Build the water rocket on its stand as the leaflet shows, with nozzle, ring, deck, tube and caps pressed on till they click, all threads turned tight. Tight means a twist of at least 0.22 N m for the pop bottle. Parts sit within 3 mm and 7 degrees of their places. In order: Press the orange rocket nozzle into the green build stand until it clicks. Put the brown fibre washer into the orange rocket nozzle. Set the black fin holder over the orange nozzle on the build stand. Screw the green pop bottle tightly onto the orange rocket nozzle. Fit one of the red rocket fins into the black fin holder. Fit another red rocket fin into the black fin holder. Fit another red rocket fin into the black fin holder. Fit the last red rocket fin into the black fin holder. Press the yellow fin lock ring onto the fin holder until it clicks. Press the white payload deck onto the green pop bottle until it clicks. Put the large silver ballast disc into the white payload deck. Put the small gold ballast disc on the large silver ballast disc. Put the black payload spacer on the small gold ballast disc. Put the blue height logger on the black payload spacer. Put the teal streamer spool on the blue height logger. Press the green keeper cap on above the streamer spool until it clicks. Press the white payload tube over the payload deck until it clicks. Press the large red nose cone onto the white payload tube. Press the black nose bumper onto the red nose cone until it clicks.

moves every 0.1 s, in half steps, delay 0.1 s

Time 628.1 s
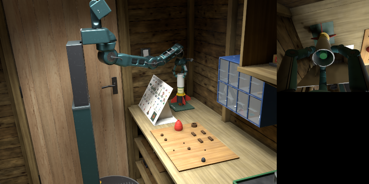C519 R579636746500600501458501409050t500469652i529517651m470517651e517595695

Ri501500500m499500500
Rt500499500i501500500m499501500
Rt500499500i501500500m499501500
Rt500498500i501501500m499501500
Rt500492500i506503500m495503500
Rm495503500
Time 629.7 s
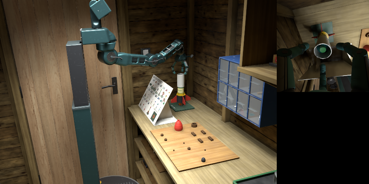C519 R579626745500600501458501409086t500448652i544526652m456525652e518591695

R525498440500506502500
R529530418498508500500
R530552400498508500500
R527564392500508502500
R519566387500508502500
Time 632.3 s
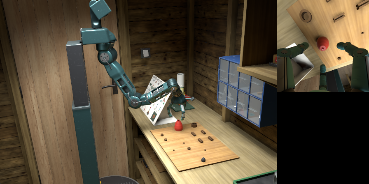C519 R558675640499600500433500426088t500447652i545526652m455526652e489646641

R500538502
R498556502t500505500m504497500
R500566502t500505500i496498500m504498500
R500564502t500505500i496498500m504498500
R500554502t500505500i496498500m504498500
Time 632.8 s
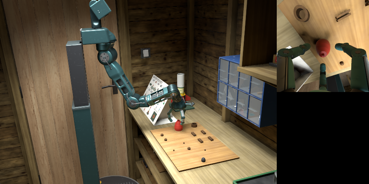C519 R558687640499600500433499426077t500453652i540523652m460523652e485647642

R500540500t500505500i496498500m504498500
R500526500t500505500i496498500m504498500
R500512500t500505500i496498500m504498500
R498504500t500505500i496498500m504498500
Rt500505500i496498500m504498500
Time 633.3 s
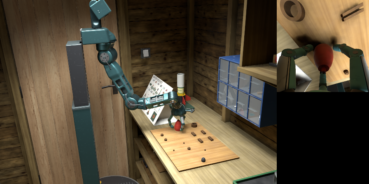C519 R558696640499600500433499426063t500461652i535520652m465520652e484648642

Rt500505500i496498500m504498500
Rt500505500i496498500m504498500
Rt500499500i501500500m504498500
Rt500499500m501500500
Rt500507498i492496498m506497498
R502500500t500514496i484491495m513492495
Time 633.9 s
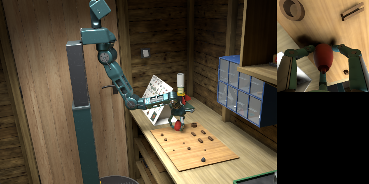C519 R558697640499600500433499426055t500465653i533519652m470517652e483649642

R502498500t500517494i479488492m519489492
hold
hold
Rm518490493
hold
R502490502
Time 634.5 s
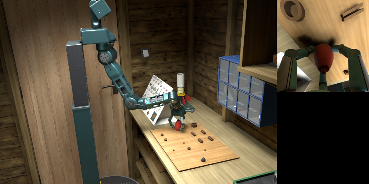C519 R558696640499600500433499426050t500467652i531518652m472516651e483648642

R504472502
R519456514500498500500
R541446533500496500500
R564440555498494500500
R574438572498492502500
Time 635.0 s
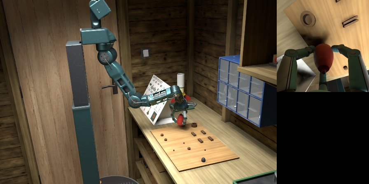C519 R565686645500600500435500424050t500467652i531518652m472516651e489646643

R576434584500490502500
R569430592500490500500
R560428597498492500500
R550426600500492500500
R542422602500492498500
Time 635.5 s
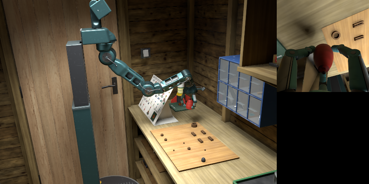C519 R584667670498600498442497419050t500467652i531518652m472516651e510630652

R534422603500492498500
R526420604500492500500
R518418606500492500500
R508418605502492498500
R500416604502492498500
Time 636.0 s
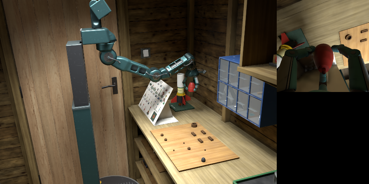C519 R591645699498600498448497415050t500467652i531518652m472516651e522610668

R492416604502492498500
R484414603502492498500
R476414600502494500500
R470414596502494500500
R467428590502492498500
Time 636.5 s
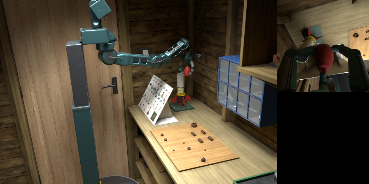C519 R587622727499600499454499411050t500467652i531518652m472516651e524590685

R466450578i480490493
R471484562502496500500i480490493
R479526542502496500500i480490493
R486550525i480490493
R493554511i480490493
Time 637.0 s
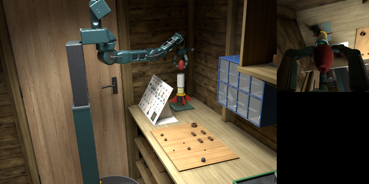C519 R579617745500600500458500409050t500467652i531518652m472516651e520581696

R498536502i480490493m518490494
R498516498i479490493m518490494
Ri479490493
Ri479490492m518490493
Ri479490492m518490493
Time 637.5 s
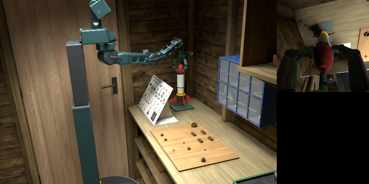C519 R579624745500600500458500409050t500467652i531518652m472516652e519588696

R500504500i479490492m518490493
R500512500500498502500i479490492m518490493
R500516500i479490492m518490493
R500514500500500502500i479490492m518490493
R500514500i479490492m518490493
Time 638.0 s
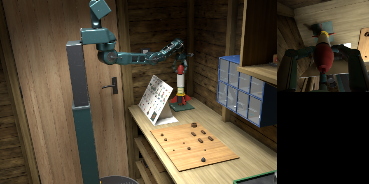C519 R579626746499600500459500409050t500467652i531518652m472516652e519588696

R500512500i479490492m518491493
R500510500i479490492
Ri479490492
Ri479491492
Ri479491492
Ri479491492
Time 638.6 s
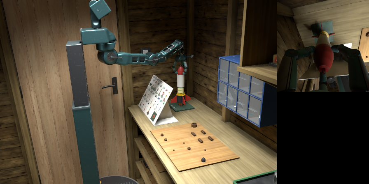C519 R579629746498600500459499409050t500467652i531518652m472516652e519589696

Ri479491493
Rt500519493i475488490m522488490
R500502500t500529487i463481480m534481480
R500504500t500533484i459479475m538479475
R500512500t500533483i459478474m538479475
R500522500i459479475m538479476
R500532500t500533484i459479475m538479476
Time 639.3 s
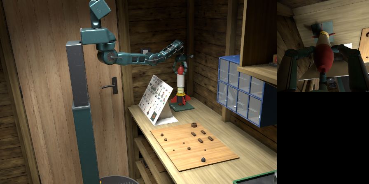C519 R579629746499600500459500409049t500468652i530517651m472516651e519589696

R500544500i459479475m538479476
R500550500
R500550500
R502542500
R502530500
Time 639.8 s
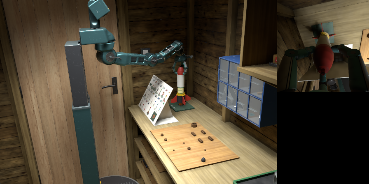C519 R578630746501600502459502409049t500468651i530517651m473516650e518590695

R502520500
R502512500
R500510500
hold
hold
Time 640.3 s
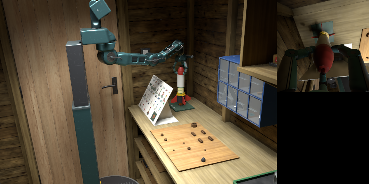C519 R579629746499600500459500409049t500468652i530517651m473516651e519590696

R500502500
R500494500
R500492500
hold
hold
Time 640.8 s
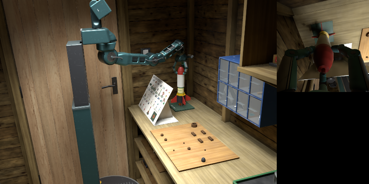C519 R579629746498600500459499409049t500468652i530517651m472516651e519590696

hold
R498496500t500518494i478487491m521488491
R500498500t500500499i499500500m501500500
Rt500499500i501500500m499500500
Rt500499500i501500500m499500500
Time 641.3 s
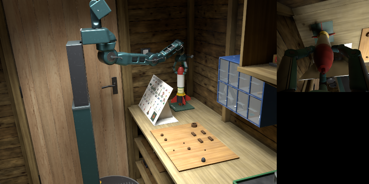C519 R579629746498600500459499409052t500466652i531518652m471517652e519589696

R500502500t500499500i501500500m499501500
R500498500t500498500i501501500m499501500
R500482500t500493500i505503500m494504500
R498462500i505503500
R498442498i503502500
R500430498
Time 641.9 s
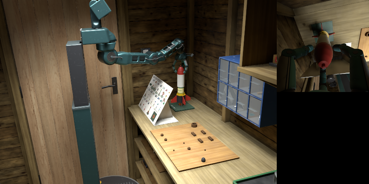C519 R579625746498600500459499409064t500459652i536521652m466520652e519587696

R500438500
R500456500
R500476500
hold
hold
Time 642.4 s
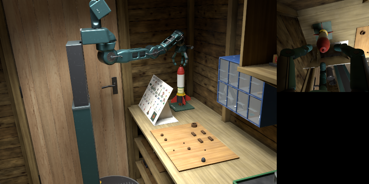C519 R579611746498600500459499409067t500458652i537521652m464521652e520576697

hold
hold
R508500481507506493500t500502500i498499500m502499500
R515500461515512485500t500508500i493496500m507496500
R510510445520518482500t500504500i497498500m503498500
R499518438520522482500t500508498i489494497m511494497
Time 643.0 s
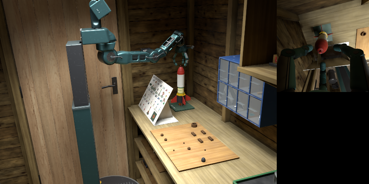C519 R581611742504600506455507411062t500461652i535520652m466520652e521587694

R497536444515524489500t500501500i499499500m501499500
R501556458510524497500t500503501i498499501m503498501
R503578468500520506500t500500501i500500501m500500501
R501596468487514515500t500514495i482489493m518490493
R498598470482508519500t500502500i499499500m501500500
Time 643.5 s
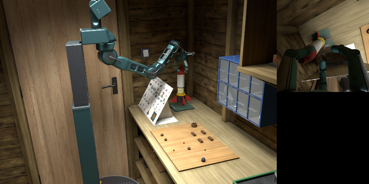C519 R581623729514598515439520424050t500467652i529517652m472516652e516611684

R496594476485504517500t500505499i494497499m506496499
R495596484487500513500t500495503i507504504m492505504
R497610492491500507500
R496612496496500504500
R496606496498500502500t500498500
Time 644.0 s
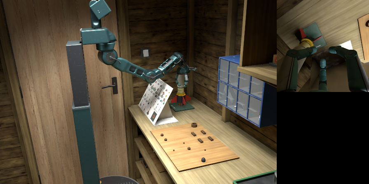C519 R580651723500600501434501425042t500470652i525515652m475514652e513618682

R496584496
R494558496
R496530498
R498512500
hold
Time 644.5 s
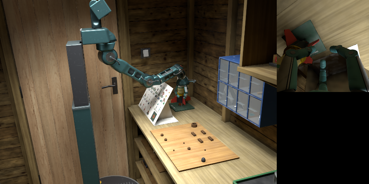C519 R579672722499600500434500425046t500468652i527515653m473516653e508624680

hold
hold
B498500496
B494500485
B488500470
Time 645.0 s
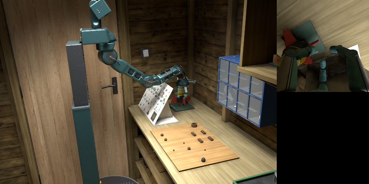C519 R579672720500600500433500425046t500468652i527515653m473516653e508624680

R498496496 B482501456
R498496494 B478501444
B474502436
R498498498 B472502431
B471502430
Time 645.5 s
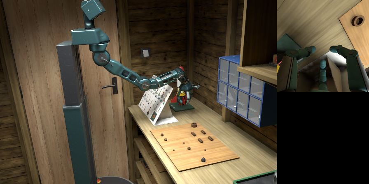C519 R579672687500600500420500440046t500468652i527515653m473516653e503624664

B472502432
B473502436
B477501443
B481501453
R504502502 B486501465
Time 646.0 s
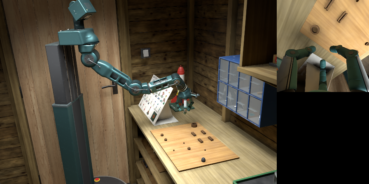C519 R570671648500600501408500461046t500468652i527515653m473516653e490624643

B491500479
R504502504 B498500491
R502502504 B507500489
B516500475
B525499458
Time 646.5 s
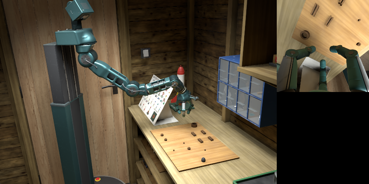C519 R568671637500600500405500468046t500468652i527515653m473516653e486624637

R505504492 B533499444
B539498436
R502502494 B542498430
R500500496 B542497430
B541497432
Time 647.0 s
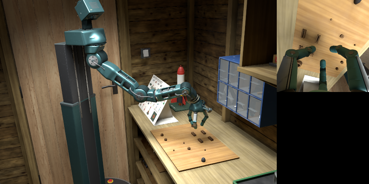C519 R580672591500600500400500490046t500468652i527515653m473516653e499624612

B537498439
R498498502 B531498450
B523499462
B514499478
R497496508
